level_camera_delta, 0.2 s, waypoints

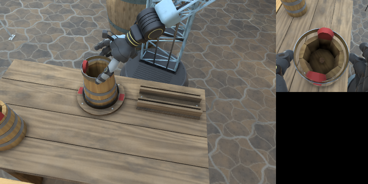R -108 649 595, -66 75 -5, -2 4 100, 129, tips 0 -78 177, 30 94 176, 0 74 180, -30 97 176. Base. Camera 1630, 6 81 58, 100 -7 0

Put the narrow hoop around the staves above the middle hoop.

R500518500500500500485t500526503i500500500m500459500r500500500 B500500500
